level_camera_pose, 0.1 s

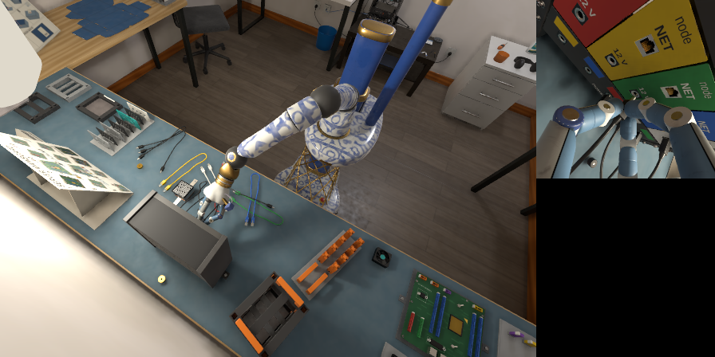R -171 821 325, -44 64 -62, -89 -38 24, 7, tips 0 -12 147, 7 4 144, -11 10 147. Base. Camera 953, 6 85 52, 100 -7 0
R457705331456564438411462524007t500500500i500500500m500500500 B500500500

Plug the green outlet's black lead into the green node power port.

R457705330455566440411462525000t500504499i501501500m503494498
